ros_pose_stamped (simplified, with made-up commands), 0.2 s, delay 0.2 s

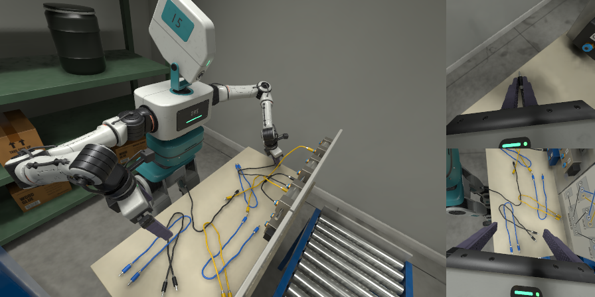R 374 -400 249, 12 38 -92, 96 -30 0, 128. L 482 389 18, 28 43 -86, 83 -55 -1, 13. Base. Camera 672 -615 764, -40 70 -59, 81 58 14
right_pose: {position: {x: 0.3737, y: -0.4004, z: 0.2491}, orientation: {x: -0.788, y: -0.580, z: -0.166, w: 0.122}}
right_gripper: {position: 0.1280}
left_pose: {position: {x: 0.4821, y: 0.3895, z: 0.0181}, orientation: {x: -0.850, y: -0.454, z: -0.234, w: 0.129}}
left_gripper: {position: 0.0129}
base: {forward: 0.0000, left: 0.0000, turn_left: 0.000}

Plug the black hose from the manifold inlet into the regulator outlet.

right_pose: {position: {x: 0.3739, y: -0.4005, z: 0.2490}, orientation: {x: -0.788, y: -0.580, z: -0.166, w: 0.122}}
left_pose: {position: {x: 0.4809, y: 0.3879, z: 0.0210}, orientation: {x: -0.850, y: -0.454, z: -0.234, w: 0.128}}
left_gripper: {position: 0.0000}
